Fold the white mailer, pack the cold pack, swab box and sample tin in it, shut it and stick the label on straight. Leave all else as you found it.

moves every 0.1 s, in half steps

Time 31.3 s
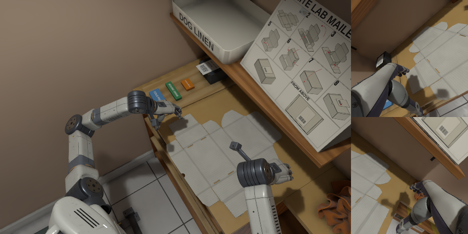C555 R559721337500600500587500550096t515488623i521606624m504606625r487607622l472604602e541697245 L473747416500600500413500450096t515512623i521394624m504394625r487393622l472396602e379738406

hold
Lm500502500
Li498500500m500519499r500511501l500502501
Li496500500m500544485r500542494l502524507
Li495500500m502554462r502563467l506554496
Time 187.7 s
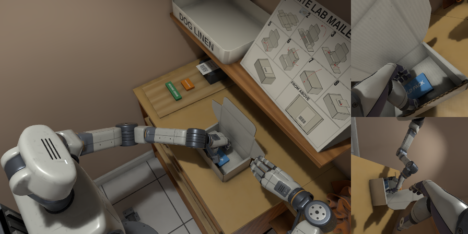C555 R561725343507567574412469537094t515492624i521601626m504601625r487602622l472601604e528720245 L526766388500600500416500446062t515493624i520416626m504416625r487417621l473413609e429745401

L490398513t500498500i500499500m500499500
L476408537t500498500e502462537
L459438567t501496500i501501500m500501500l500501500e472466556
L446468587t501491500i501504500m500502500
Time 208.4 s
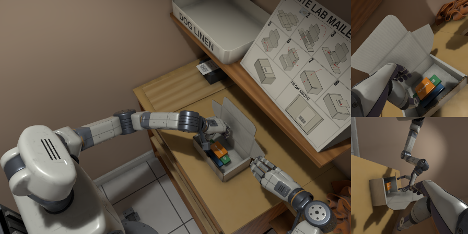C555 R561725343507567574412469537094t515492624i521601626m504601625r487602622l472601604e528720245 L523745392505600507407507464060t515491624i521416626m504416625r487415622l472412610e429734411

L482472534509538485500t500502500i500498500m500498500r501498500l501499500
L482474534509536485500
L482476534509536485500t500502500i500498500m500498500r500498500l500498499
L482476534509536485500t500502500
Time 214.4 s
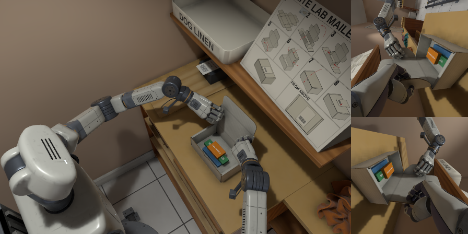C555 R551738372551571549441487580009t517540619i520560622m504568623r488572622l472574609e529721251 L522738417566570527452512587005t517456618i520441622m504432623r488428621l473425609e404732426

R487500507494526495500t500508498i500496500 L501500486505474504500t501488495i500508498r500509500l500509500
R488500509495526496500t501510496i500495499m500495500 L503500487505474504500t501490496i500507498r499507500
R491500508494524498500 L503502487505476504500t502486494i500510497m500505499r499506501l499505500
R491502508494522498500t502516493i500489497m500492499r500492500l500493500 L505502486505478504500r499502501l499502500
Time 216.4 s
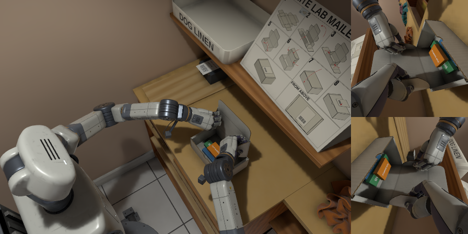C555 R543739373573564525474492596000t517543621i521556625m504557625r488558621l473560609e526729260 L520739409553563556423508564000t515457622i521445625m504445624r487444623l473444610e405738422

R477532487514496475500t500508496i499490496r500498499l499500500 L479532489515502477500t506486494i499510496
R480532490514494475500t501507497i499491496m500499499 L480534490517504478500t507487494m501502499l499500500
R486534489512492474500t502508497i500492497m500499500 L482536494516508479500i500509496
R489536489512490474500 L484538495517510481500t506488495
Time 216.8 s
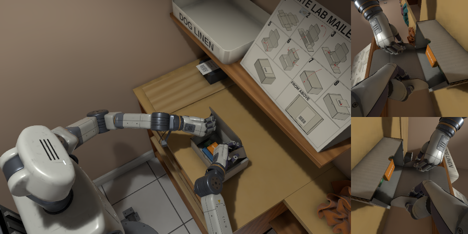C555 R539743371582547533469486594000t515542621i520555624m504556624r488556621l473559609e521737253 L516742407564547561427514567000t515458622i520445625m504444624r487444623l473445609e395746419

R493536487509486475500t503508497i500493497 L486538499518512483500i500508497
R497536488507484475500t504508497l499501501 L488540503518516486500
R501536488503482477500m501500500 L491540505520518487500l498499501
R502534491500480477500 L491540508520518490500
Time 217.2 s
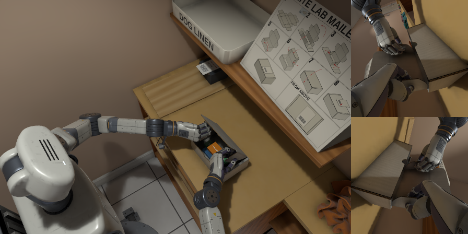C555 R538747368585531544458487590000t515542621i521555624m504556625r488556621l473559609e517741245 L513746406575530559436513575000t516458622i520445625m504444624r487443623l474445609e385748418

R503534490500480477500 L491538508519518492500i500507497m499500500r500506498l497497501
R503532490500480477500t505509498i500493498m500497499l497501500 L493536510519520492500
R503528492499484482500 L494530511516516495500
Rt505509497r500501501 L498522509
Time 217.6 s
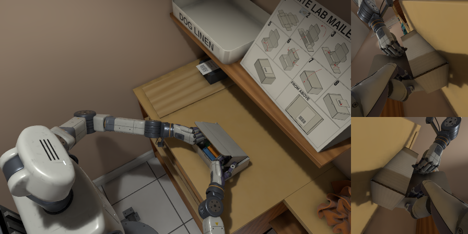C555 R537751367582518554446494584000t515541622i521555625m504556625r488556621l473559609e514742239 L512751406584517552446507584000t516458622i521445625m503444624r487446623l474444609e379746420

Rt505511496i499492497m500497499l497501501 L502512507
L504510505499500502500t504488495m501501500r501502499l496498501
R504506501m500498500r500499500
hold
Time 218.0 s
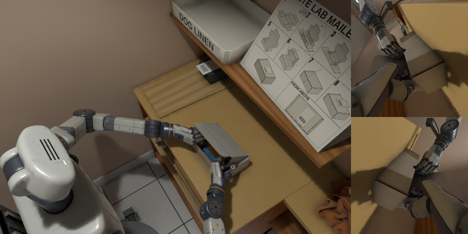C555 R537752367582516555445494583000t516541622i520555625m504555625r488557622l473559609e514742238 L511751406585516551448506585000t516458622i521445624m504444625r487445623l474444610e379745421

Rr500498499l496500500 Lt503491497i500505498
Lt501497499i500502499m499500500r500501500l499500500
Lt500501500i500499500m500499500r500499500l500499500
R504506501 Lt500503500i500497500m500496500r500497500l500498500
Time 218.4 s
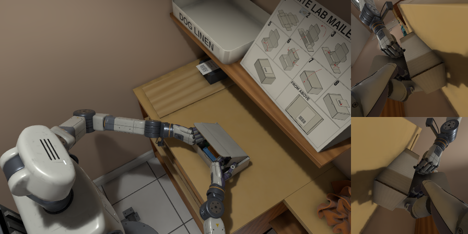C555 R537752367582517555445495583000t516541622i520555625m504555625r488555621l473559609e514742238 L511752407584516551447506585002t515460623i521444624m504443625r487444623l474443610e379745421

Lt501504500i500495500m500494500r500495500l500494500
L502502504t501509501i500493501m500494501r500492499l500492499
Ri500491497m500499500r500501501 Lt500510502m500495501r500492499
Lt500508501l499494500
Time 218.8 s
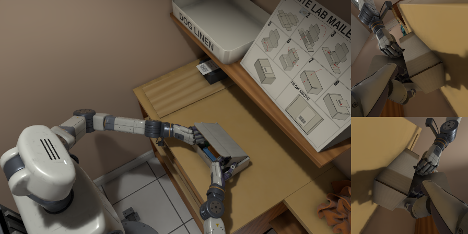C555 R537752367582517555445495583000t516541622i520554625m504555626r488556621l473559609e514742238 L512752407584517551447506585018t515470624i521437625m504436625r487436622l474436609e379745421

Rr500499500l496500501 L496500499i500497500m500497500r500496500l499495500
L466498479498496506500r500498500l499497500
L432496460495492509500t500502500i500496500m500497500r500497500l499497500
L414494457491486511500r500498500
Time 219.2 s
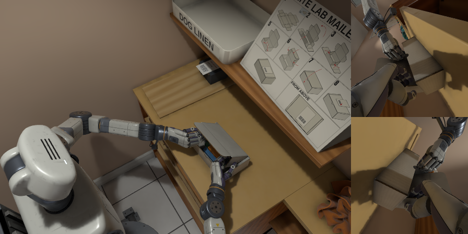C555 R537752367582516555445495583000t516541623i521554625m504555626r487556621l473559610e514742238 L503752402582521554444505583025t515473624i521433625m504433625r487432622l473431609e374746419

Rt504512495l496499500 L420490473490482510500t500504500i500496500m500496500r500496500l500496500
L441486508486474512500l500497500
L463482535484468511500t500505500i500496500m500496500r500496500l500495500
L477478553483466512500i500497500m500497500
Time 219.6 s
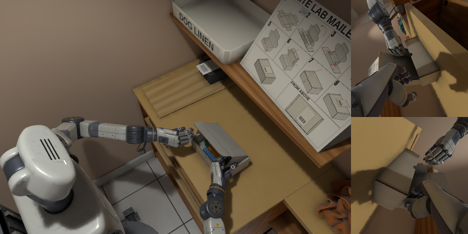C555 R537752367582517555445495583000t516541622i521554625m504555626r487556621l472558610e514742238 L492749405569532565430508571034t515478624i521429625m504429625r487428622l473426609e365750415

L480478553481466511500t500505500i500495500m500496500r500496500l500496500
L485472549480468510500m500497500l500497500
L491468538477468510500t500504500i500496500m500496500r500496500l500496500
Ri500492497m499500500 L500460530474472508500m500497500
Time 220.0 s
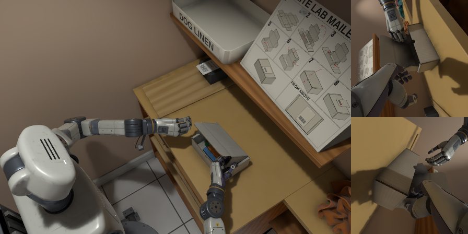C555 R537752367582517555445495583000t516541622i521554625m504555626r487556621l472558610e514742238 L488744414552546572416512553043t515482624i521424625m504424626r487424622l473421609e369750415

L506452522470474507500t500504501i500496500m500496500r500496500l500496500
Rr500500501 L513448513468478506500
L518444503466482504500t500504500i500496500m500496500r500496500l500496500
Rm501500500r500498499l496499500 L521442499465482503500
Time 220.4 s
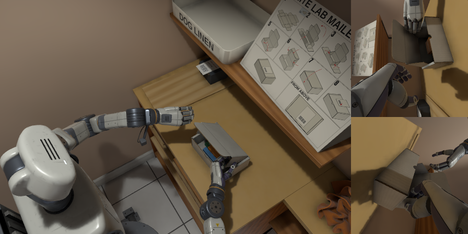C555 R537752367582517555445495583000t516541622i521554625m503556626r487556622l472558610e514742238 L490734415541563566409519538052t515486625i521420625m504420626r487419622l473417609e381750417

L521442499463482502500t500504500i500497500m500496500r500496500l500497500
L521442499463484502500m500498500
L522444497464484500500t500504500i500496500m500497500r500497500l500497500
L525444494464484500500t500502500i500497500
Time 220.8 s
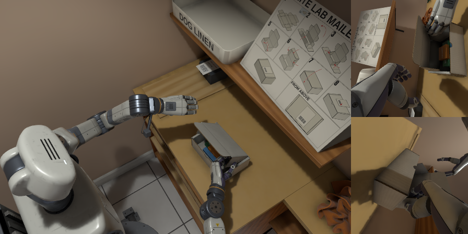C555 R537752367582517555445495583000t515541622i521554625m504556626r487555621l472557610e514742238 L493724414533578553406526522059t515490625i521416625m504416626r487416622l473413609e397747417

Ri499491496m500496497r500499500l497499500 L531448489464484500500t500504500i500496500m500496500r500496500l500499500
L539452482464486498500l500499500
L551458473464486495500t500504500i500496500m500495500r500496500l500497500
Ri499492497m500498500l497500501 L563466460465488493500m500497500
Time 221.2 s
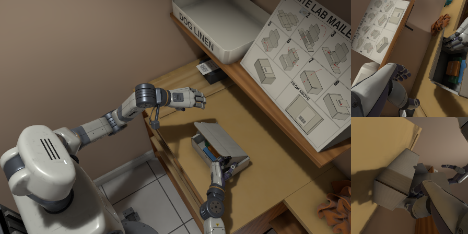C555 R537752367582517555445495583000t515541622i521554625m504555625r487555622l472556610e514742238 L501715410531588536405531506068t515494625i521412625m504412626r487411622l473410609e413743415

L575476449465490490500t500504500i500496500m500496500r500496500l500496499
L585488439467494487500l500497499e566492460
L586496435470494487500t500504500i500496500m500496500r500496500l500496499e545482481
L578508429473496486500e524474501
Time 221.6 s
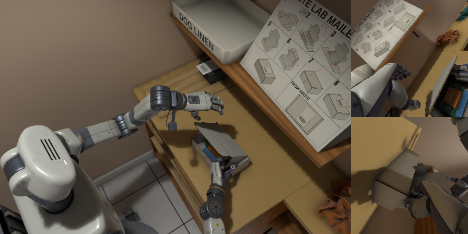C555 R537752367582517555445495583000t515541622i520554625m504555626r487555622l472556610e514742238 L517713397536592518408538494076t515498625i521408625m504408626r487407622l473407608e426740408

L563520425477496487500e511478509
Rm500499499r500500501l496499500 L532534429483498489500e497502500
L503540444
L490530467495500496500
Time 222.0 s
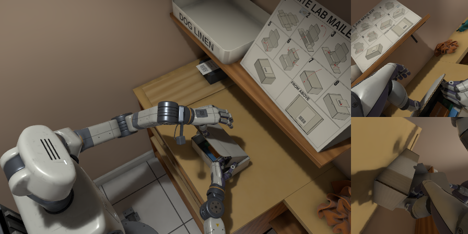C555 R537752367582517555445495583000t515541622i520554625m504555625r487556623l473555610e514742238 L523718384541591509410542489077t514499625i521407625m504407626r487406622l473407608e427739408

Rm500499500r501496498 L493516487
hold
Lt502502500
Rr500498499l495502501 Lt502503500
Rt502506498i500496498m500499500r500499500l497501500 Lt502503499
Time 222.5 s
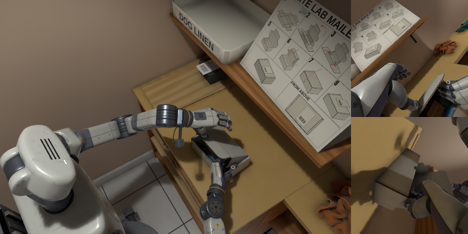C555 R537752367582517555445495583000t515541622i520554625m504555626r488554622l473554610e513742238 L522719383541591509410542488076t514498625i521407625m504407626r487406622l473407608e426741408

Rt499500500i500499500m500500499r500500501l499500500 Lt503504499
Rt500498500i500502500m500502500r500502500l500502500
Rt500496500i500504500m500505500r500505500l499505500
Rt501492500i500509500m500510500r500507499l499514499 Lt502503500
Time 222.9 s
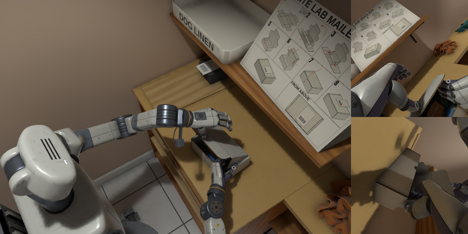C555 R538753366582517555445495583004t515537623i520556625m504557625r487557622l474556610e514742238 L522720383541591509410542488078t515500624i521407625m504407626r487406622l473407608e426741408

Rt501490501m500508500r500509499l499514499
Rt500494501i500506500l499511499
Rm500501500l499507499 Lt501502500
R480498487499500502500t500499501i500503501m500501500r500502500l499505500
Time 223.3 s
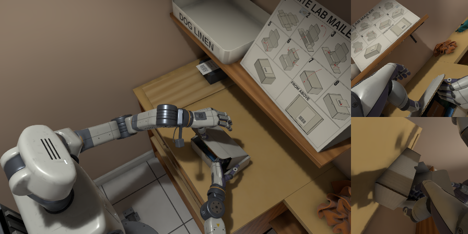C555 R538753367582517555445495583021t515529624i521564625m504565625r487565621l474570608e514742238 L522720383541591509410542488079t516500624i521407625m504407626r487406622l473407608e426741408

R445496463496504505500l499503500
R428492437493506512500t500497500i500503500m500503500r500502500l499501501
R443488421491504521500m500502500r500502500l499498501e497456432 Lt500501500
R485482415491502528500t500496500i500503500m500503500r500503500l500499501e511420423
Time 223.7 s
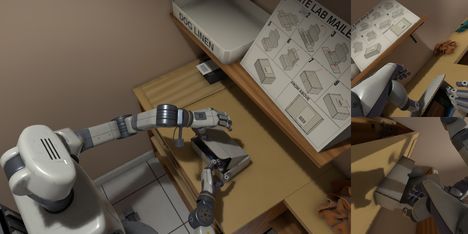C555 R527751356581525552447494585026t515527624i521567625m504567625r487568621l472573609e512739229 L522719383542591509410542488079t516500624i521407625m504407626r487406622l473407608e426741408

R528482418490498535500l500499500
R557480435491494538500t500497500i500502500m500503500r500503500l500501500 Lt499501500
R567482458491492541500
R559484485491492538500t500498500i500502500m500502500r500502500l500502500
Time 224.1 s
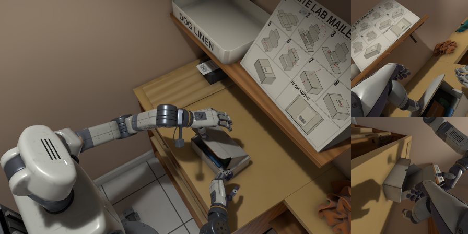C555 R534749343571547553447486584032t515523624i521570625m504570625r487571621l472573609e516717217 L522720383542591509410542488078t515500625i521407625m504407626r487406622l473407608e426741408

R549488505493492532500
R541492516494492528500
R535494520495492524500t500499500i500501500m500501500r500501500l500501500 L498502499t500504500i500498500m500498500r500498500l499497499
R528494519494494521500 L496506495500502500500
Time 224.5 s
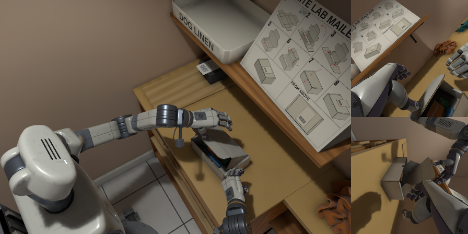C555 R542748345557562553446480582035t515522624i521571626m504572626r487572621l473574609e522704221 L522720383542591509410542488079t515500625i521406625m504406626r487406622l473406607e426741408

R525496517495494516500 L493512492497504500500t500504499
R522496514495496516500 L490516493496506499500
R525496514496496515500 L490516493
R527498518495494519500t500499500i500501500m500501500r500501500l500501500 L492518491497506498500t500505500i500498500m500498500r500498500l500498499
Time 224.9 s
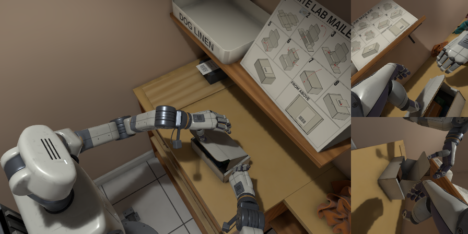C555 R547747348549570553446477581035t515522624i521572626m504572626r487573621l473575609e526697226 L521722382542591506410542490082t515502624i521405625m504405626r487405622l472404607e424743407

R539496525494490528500 L488524486494508498500t500505500
R550496533492486534500t500498500i500502500m500502500r500502500l500502500 L483534482493510500500t501506500i500497500m500497500r501496500l500497499
R554494539491486538500 L483540482491510498500t501505499
R553494543491486538500t500498500i500502500l500502500e529516588 L483542482492512497500t501506499i500497500m500496500r500496500l500497498
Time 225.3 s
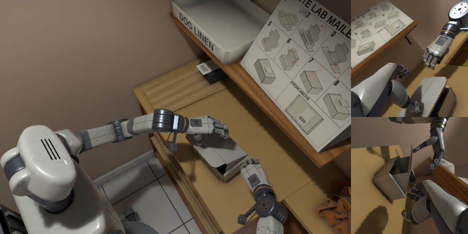C555 R555747354529580552445470578039t515520624i521574626m504574626r487574622l473576609e529704236 L518728378543590500410543494091t515507624i521401625m504402626r488401622l472402605e419748407

R546496548489486537500r500501500 L486542482492512497500l500498499
R535498560488484536500m500501500 L488542483491512498500t501505499i500497500m500496500r500497500l500497499
R517506576484482533500 L491544485491512498500
R498510592482480529500 L494544488491510498500t501503499i500497500m500497500r500497500l500498499
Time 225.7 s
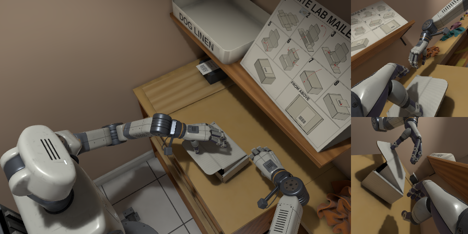C555 R561747365503588547445462574041t514519624i521575626m504575626r487575622l473577609e534706258 L516735375544589491410544499096t515513623i521397625m504398626r488397622l472399604e412753406

R474516603480480520500 L495546491491510498500
R457520606477482510500e484488649 L496546489491510498500t501502499i500497499m500497500r500497500l499496498
R444524606474488500500e476480636 L496546489491512498500
R449522589476494495500 L497538490494510498500
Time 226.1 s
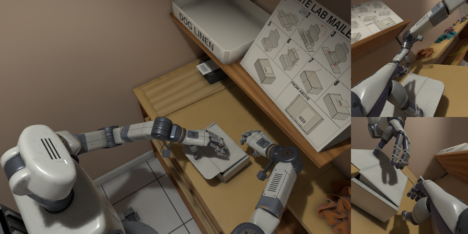C555 R553751385489594533439467572041t514519624i521575626m504575626r487575622l473577609e531704287 L515744372544588483411545503096t515514622i522395624m503394626r488394622l472396602e406756405

R467516553485498493500 L499524494496506499500t501501500
Lt502500500
Lt501499500
hold
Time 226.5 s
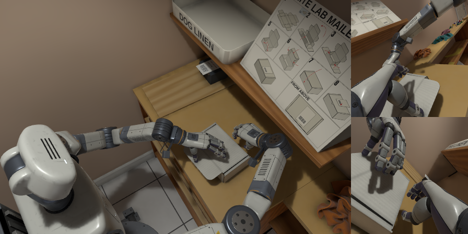C555 R549753391491596526438474574041t514519624i521575626m504575626r487575622l473577609e529703294 L515747371543588480411545504096t516514622i522394624m503394626r488393622l472395602e404757404

Lt502499500
R497510500500496500500 Lt502498500
R496524499500492500500 Lt501497501
R496528499500492500500 Lt501497501
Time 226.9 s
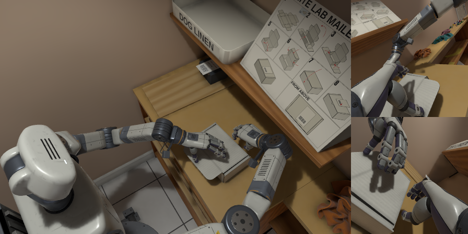C555 R548754391491596526436474572041t514519624i521575626m504575626r487575622l473577609e528704295 L515747372544588480411545504096t518512622i522394624m503394626r488393622l472395602e404757404

R497524500 L500502500t500497501
R500514500 L501520496500496500500t501497500
L501544488500492500500t500498500
L506556492500492500500
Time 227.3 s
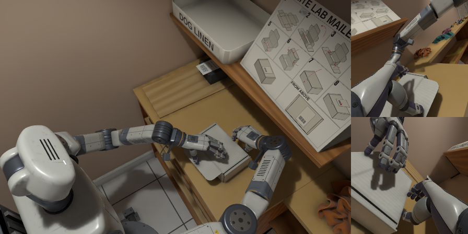C555 R548756391490596527435473571041t514519624i520575625m504575626r487575622l473577609e528706297 L515750371544588482411545502096t518509623i522394624m503394626r488393622l472395602e403759402

Ri501500500 L508554499
L506546505500498497500
L503540502499500492500t499500500
L496532502501500483500
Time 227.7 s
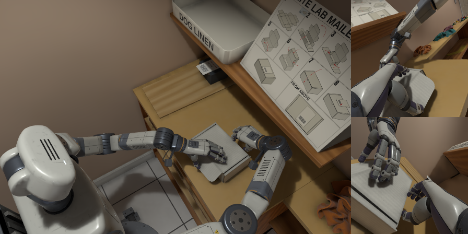C555 R548756391490596527435473571042t514519624i521576625m504575626r487575622l473577609e528706297 L515758370546587482412547500096t519508623i522394624m503394626r488393622l472395602e399762399

L490528503500500477500
Ri501499500 L492520504500500477500t497499500
L498514506500500480500
Ri501499501 L507500510501500483500t495497501
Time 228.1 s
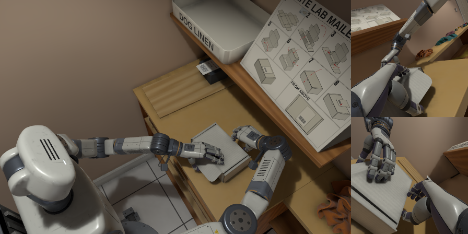C555 R548756391490596527435473571041t514519624i521575625m504575626r487575622l473577609e528706297 L514762370557580482418558500096t519509623i522394624m503394626r488393622l472395602e392765397

L510494513501500486500
L515486517501500488500t494496501
L519482517500500493500t494494501
L525472520501500498500t494494501
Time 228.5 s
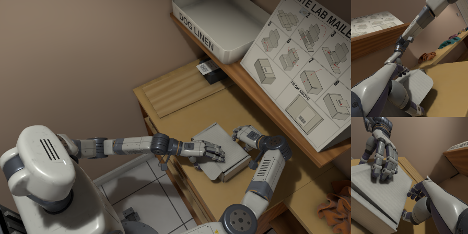C555 R548756391490596527435473571041t514519624i520575626m504575626r487575622l473577609e528706297 L516759372562576482423563500096t519512622i522394624m503394626r488393622l472395602e391765397

Ri502499500 L528466519501500506500t493493501i500502501m501502500r500502500l500502501
L525460517500500510500
L521458516500500513500t494493501i499504501m500504500r500504500l500503502
L517460513500500513500
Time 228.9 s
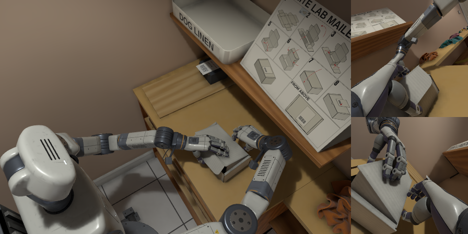C555 R548756391490596528435473571042t514519624i521576626m504575626r487575622l473577609e528706297 L520753374558580482419559500096t515509623i521397625m504396626r488396622l472397603e398761400

L517464513502502514500t496492503i500504501l500501500
Ri502498500 L521476516501502516500t498496502i500503500m500503500r500503499l500502501
L524486518501500516500t498496502l500502501
L519494515500500513500t500495501i500501500m500499500r500504500
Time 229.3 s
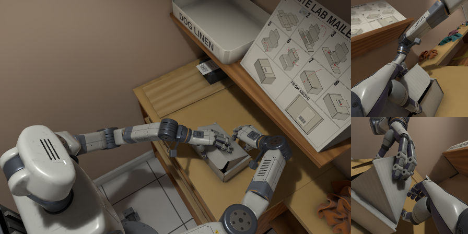C555 R548756391490596528436473571041t514519624i521575625m504575626r487575622l473577609e528706297 L523748377550585482414551500092t515507624i521400625m504400626r488400621l472400604e406756404

Lt500489502i500503501m500499500r500503500l500503502
Lt499483502i500506502m500502500
L503500502i500507502
Lt498489501i500508502
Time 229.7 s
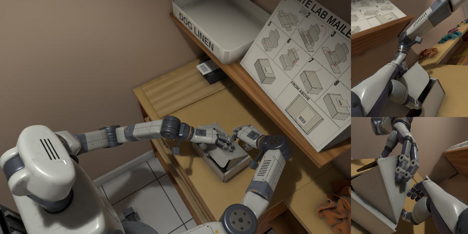C555 R548756391490596528436473571041t514519624i521575625m504575626r487575622l473577609e528706297 L524748378548586482412548500084t516499626i521400626m504401626r488403621l472404606e408755405

Li500510502m500501500r500501500
L503502502t498493500i500511501m500501500l501500500
L510508507501502511500r500501500
L517516513501502528500t498491500m500502500r500501500
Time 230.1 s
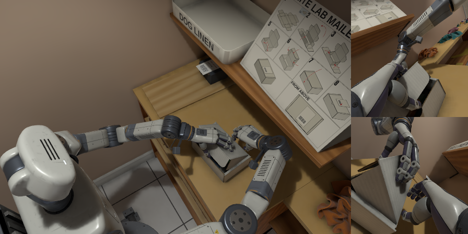C555 R548756391490596528436473571042t514519624i521575625m504575626r487575622l473577609e528706297 L524748378545587482411546500083t516499625i521401625m504402626r488404621l473404607e409755405

Ri503498500 L517520513501502541500i500511502m500502500r500502500l499501500
R497516498 L511524506501500544500t496491500
L500522497505500539500i500512502m500502500r500502500l499501501
L492516494510498530500t496499500i500504500m500501500r500502500l500501501
